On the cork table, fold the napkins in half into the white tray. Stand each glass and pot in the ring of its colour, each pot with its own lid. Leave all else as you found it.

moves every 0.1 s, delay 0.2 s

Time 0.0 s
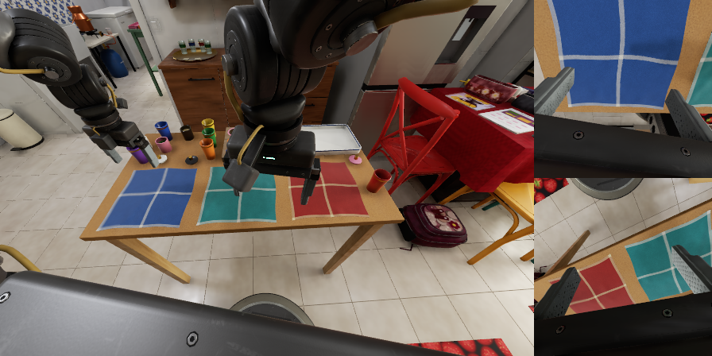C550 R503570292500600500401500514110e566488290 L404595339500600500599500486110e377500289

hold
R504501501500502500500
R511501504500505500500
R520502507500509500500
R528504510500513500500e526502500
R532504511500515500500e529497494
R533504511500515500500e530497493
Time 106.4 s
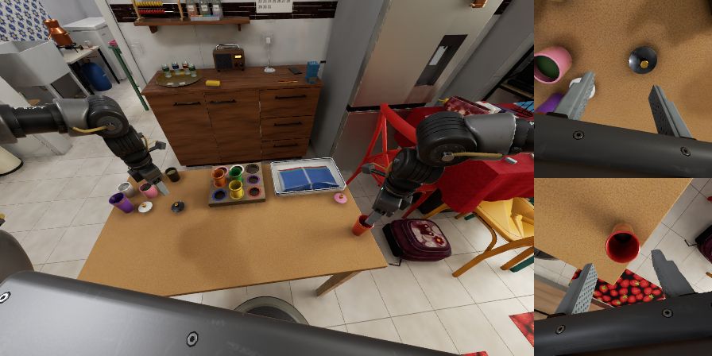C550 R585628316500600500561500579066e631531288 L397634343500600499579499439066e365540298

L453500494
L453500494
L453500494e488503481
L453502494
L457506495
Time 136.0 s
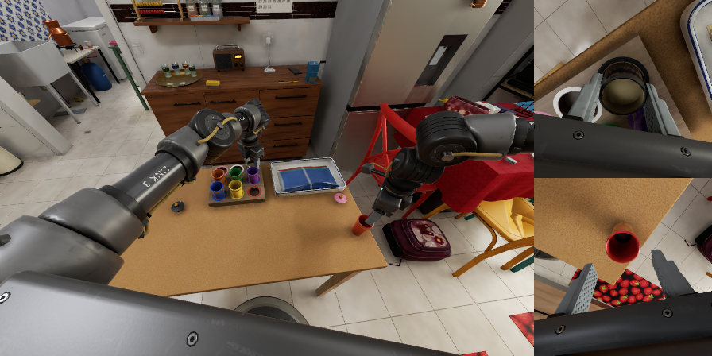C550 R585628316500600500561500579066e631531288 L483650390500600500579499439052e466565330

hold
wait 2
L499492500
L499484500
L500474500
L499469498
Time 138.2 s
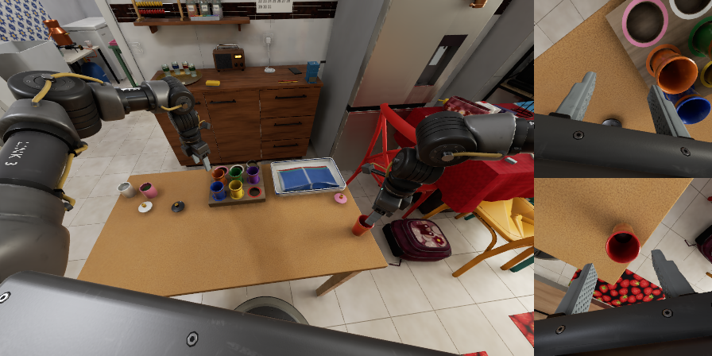C550 R585629316500600500561500579066e631531288 L429634373501600500579499439063e395544324

L451500486
L452500486
L452500486
L453499485
L452500485e475497477
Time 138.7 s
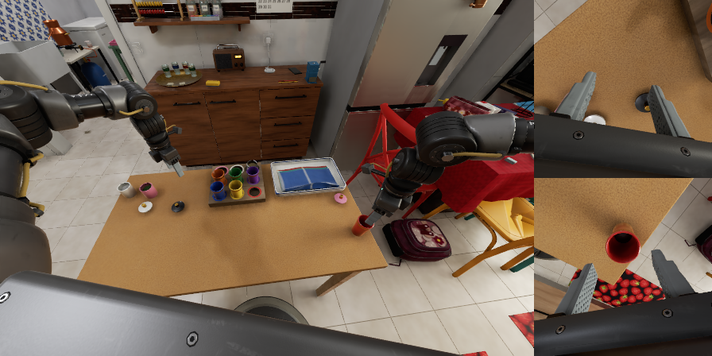C550 R585628316500600500561500579066e631531288 L404634365501600500579499439063e378545312

L452500486
L454502487
L465511489
L478521493
L490528497
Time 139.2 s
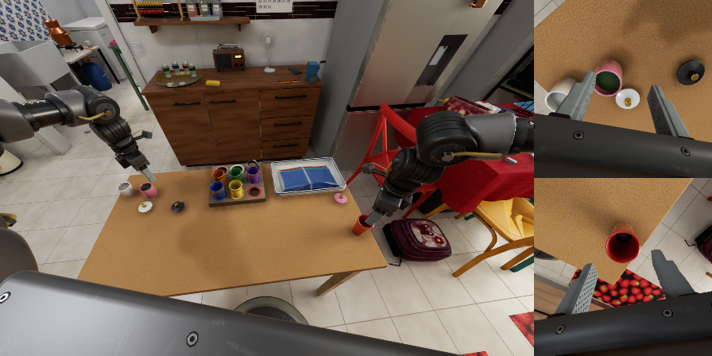C550 R585628317500600500561500579066e631531288 L379635358501600500579499439063e367545302

L497530499
L501527500
L501522500
L501516500
L500510500
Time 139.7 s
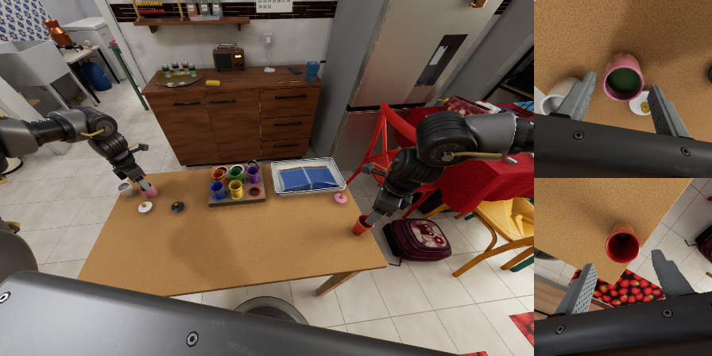C550 R585628316500600500561500579066e631531288 L376648356501600499579499439063e367552303

L500505500
hold
hold
hold
L500500500500500500494
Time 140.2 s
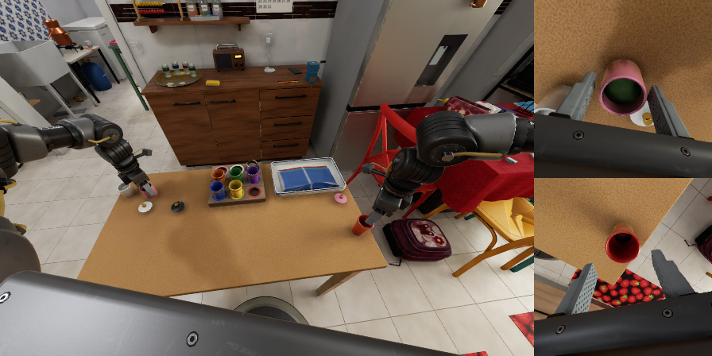C550 R585628316500600500561500579066e631531288 L376652356501600499579499439063e368554303

hold
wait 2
L500499500500500500494
hold
L500500500500500500494
hold
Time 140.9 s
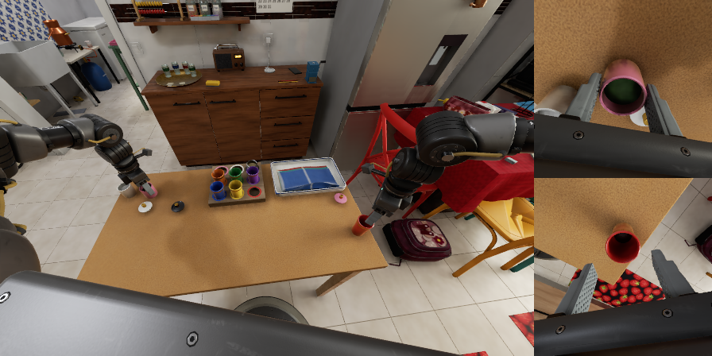C550 R585628316500600500561500579066e631531288 L376652357501600499579499439051e368554303

L500500500500500500494
hold
L500500500500500500494
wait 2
L500494500
L500486500
L500476500
L500469500e496484495
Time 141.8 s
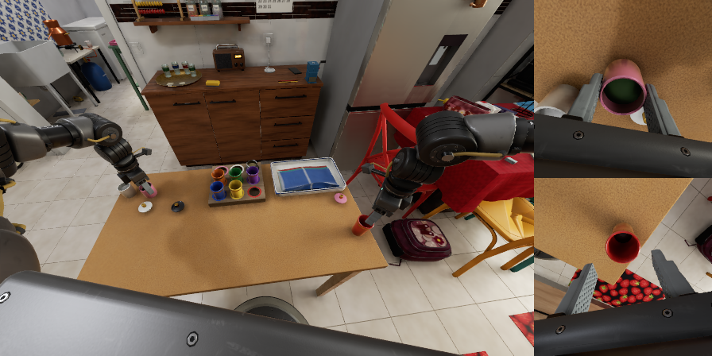C550 R585628316500600500561500579066e631531288 L376650356500600499579499439048e367553303

L501467500e496481495
L500467500
L501467500
L503469501
L513474505
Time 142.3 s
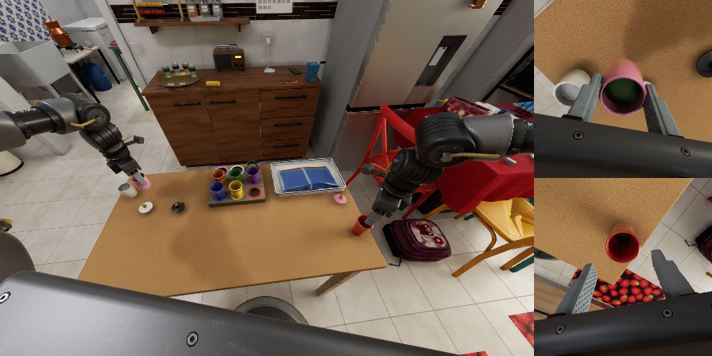C550 R585629316500600500561500579066e631532288 L376634357501600500579499439048e365545300

L524481509
L533490512
L538497514e520493519
L540500515e524490521
L539499516e525492521
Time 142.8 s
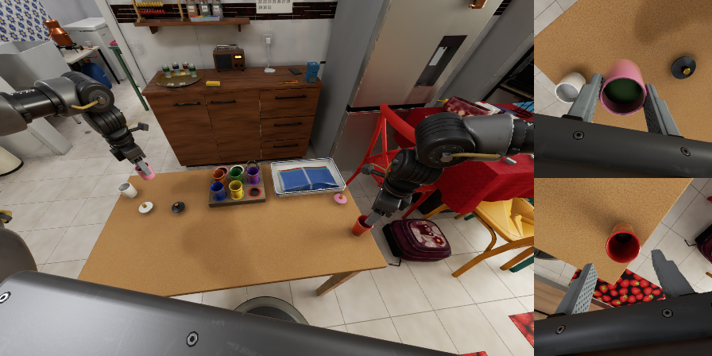C550 R585629316500600500561500579066e631531288 L388626361500600499579499439048e371541306

L540499515e525495520
L539500514e526498520
L539500515e526500519
L540499515e528500519
L539500515e529501518
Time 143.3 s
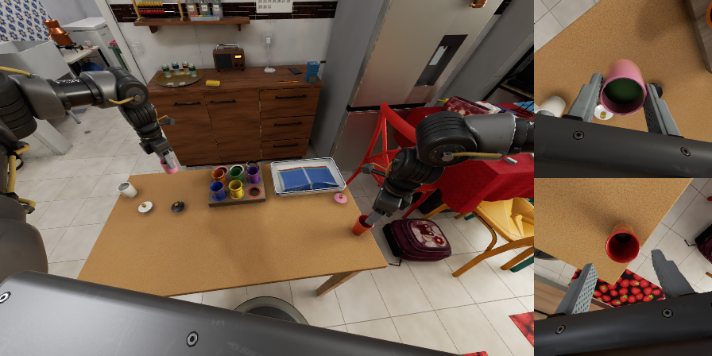C550 R585628316500600500561500579066e631531288 L408626370500600500579499439048e385538317

L539499515e531499517
L539500514
L539499514
L539499515
L539500515
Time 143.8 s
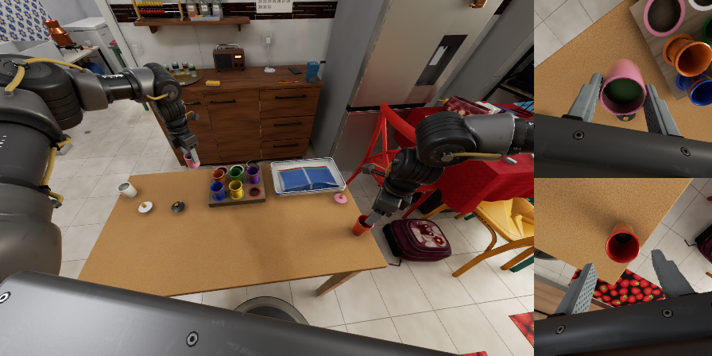C550 R585629316500600500561500579066e631531288 L429626377500600499579499439048e402538326

L539503514
L535506513
L523512509
L511518505
L503522502
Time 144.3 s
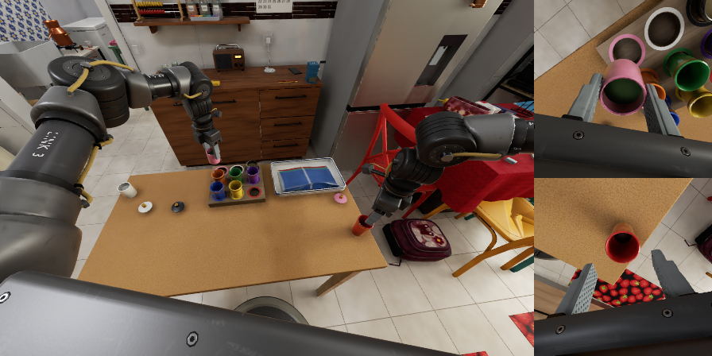C550 R585629316500600500561500579066e631531288 L446628384500600499579499439048e419542332

L500523500
L500523499
L500522499
L500518499
L500512500
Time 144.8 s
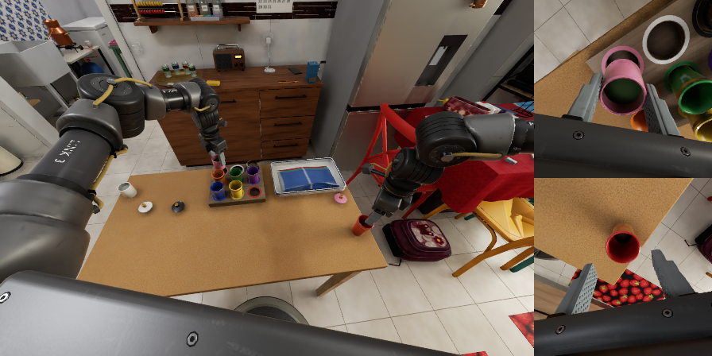C550 R585629316500600500561500579066e631531288 L447640385500600499579499439048e422550333

L500506500
L500502500
hold
hold
hold
L500502500
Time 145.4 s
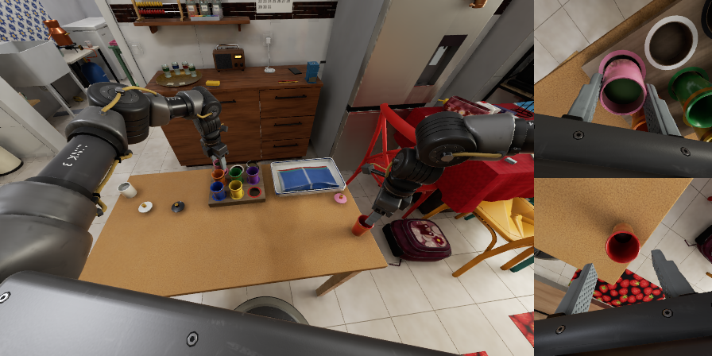C550 R585629316500600500561500579066e631531288 L447644385500600500579499439048e422552333

L499505501
L500508501
L500510500
L500510499
L500509500e503502501
L500507500
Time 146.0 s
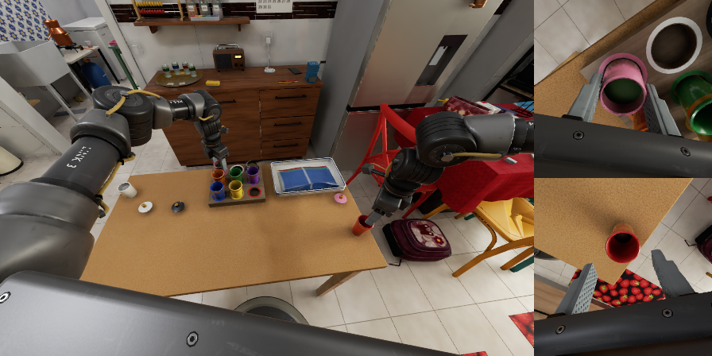C550 R585629316500600500561500579066e631531288 L447648385500600499579499439048e423555334

L500505500
hold
hold
hold
L500500500500500500515
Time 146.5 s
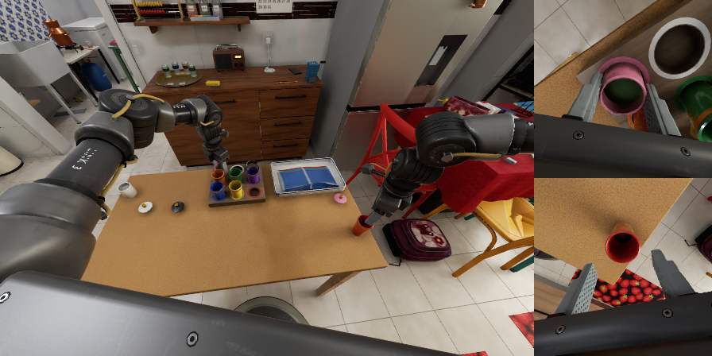C550 R585629316500600500561500579066e631531288 L447650385500600500579499439048e424556334

hold
hold
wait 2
L500500499
hold
hold
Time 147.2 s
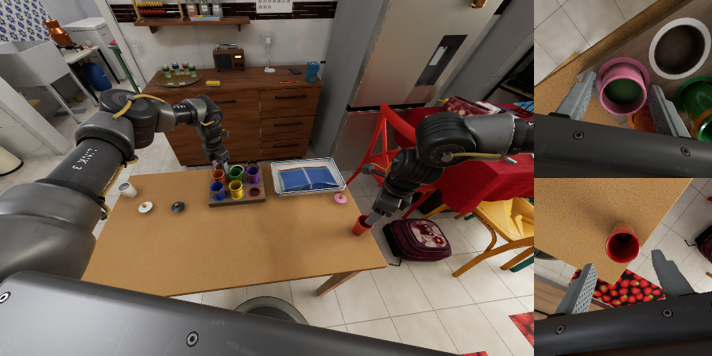C550 R585629316500600500561500579066e631531288 L447651385500600500579500439063e424556334

hold
L500493500
L500485500
L500475500
L499469499
L492468498
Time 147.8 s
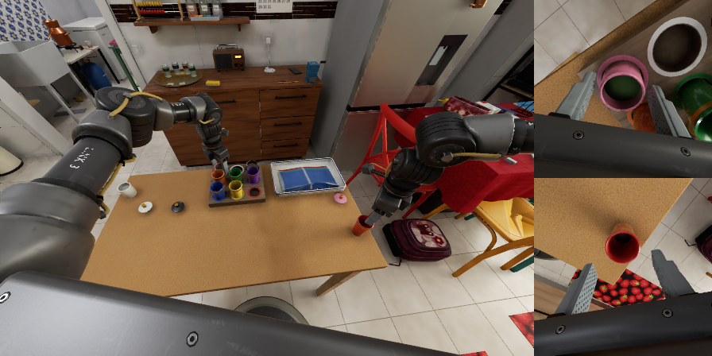C550 R585629316500600500561500579066e631531288 L447647385500600500579500439063e423552333

L482472495
L468483491
L458494488
L453500486
L452500487e461495485
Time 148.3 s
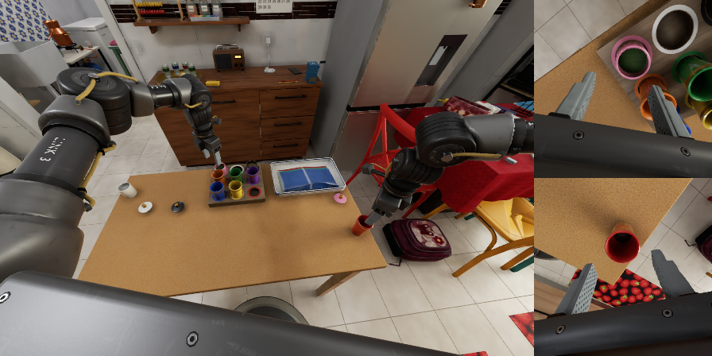C550 R585629316500600500561500579066e631531288 L438634382500600500579500439063e409545330

L453500486e462494483
L454500486
L453500486
L452500486
L452500486
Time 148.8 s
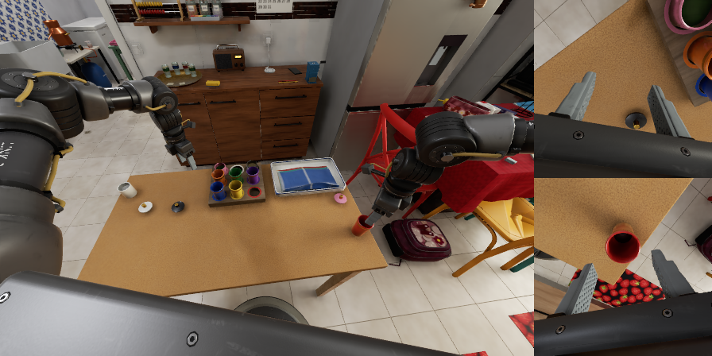C550 R585629316500600500561500579066e631531288 L414634375501600500579499439063e390543321

L452500487
L453499487
L453499486
L453500486e480497482
L453501486
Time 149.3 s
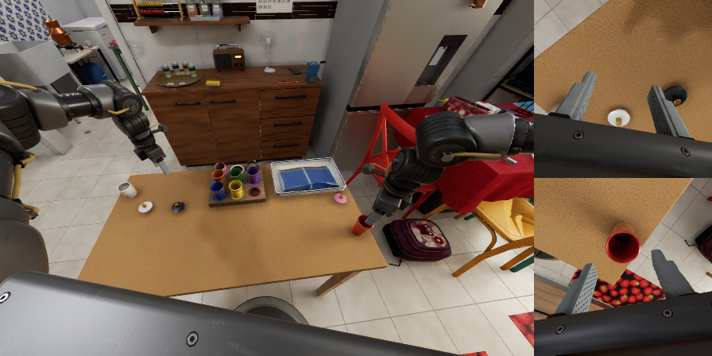C550 R585629316500600500561500579066e631531288 L389634368501600500579499439063e376543311

L452500487
L453500486
L452500486
L455502487
L467512490
